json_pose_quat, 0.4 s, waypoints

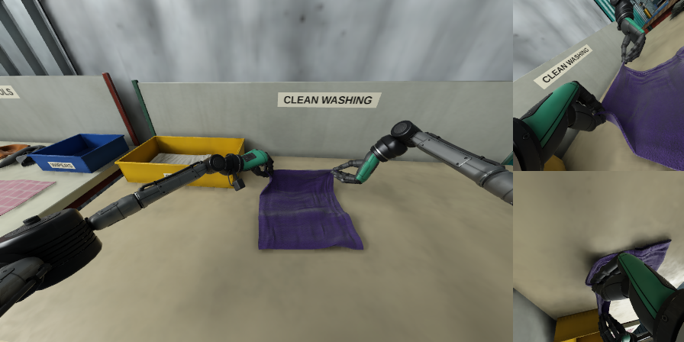R 710 -227 911, 54 74 -39, -48 -10 -87, 0, tips 14 41 124, 23 50 126, 3 50 126, -13 47 122, -28 49 110. L 692 18 904, 42 -40 -82, -45 69 -57, 0, tips 13 -36 125, 19 -52 126, 4 -50 126, -13 -47 122, -28 -49 110. Base. Head 6 24. Camera 172 9 1267, 82 9 -56, 10 -100 -2
{"right": {"position": [0.710, -0.227, 0.911], "rotation": [0.547, -0.738, 0.386, -0.083], "gripper": 0.000, "thumb": [0.014, 0.041, 0.124], "index": [0.023, 0.050, 0.126], "middle": [0.003, 0.050, 0.126], "ring": [-0.013, 0.047, 0.122], "little": [-0.028, 0.049, 0.110]}, "left": {"position": [0.692, 0.018, 0.904], "rotation": [0.143, -0.290, 0.908, -0.267], "gripper": 0.000, "thumb": [0.013, -0.036, 0.125], "index": [0.019, -0.052, 0.126], "middle": [0.004, -0.050, 0.126], "ring": [-0.013, -0.047, 0.122], "little": [-0.028, -0.049, 0.110]}, "base": [0.000, 0.000, 0.000], "head": [0.098, 0.421]}

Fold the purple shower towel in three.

{"right": {"position": [0.720, -0.226, 0.902], "rotation": [0.555, -0.734, 0.380, -0.097], "thumb": [0.017, 0.062, 0.116], "index": [0.020, 0.037, 0.120], "middle": [0.004, 0.045, 0.123], "little": [-0.027, 0.050, 0.110]}, "left": {"position": [0.703, 0.020, 0.895], "rotation": [0.148, -0.307, 0.903, -0.263], "thumb": [0.017, -0.060, 0.115], "index": [0.019, -0.038, 0.120], "middle": [0.004, -0.043, 0.122], "ring": [-0.012, -0.047, 0.122]}}
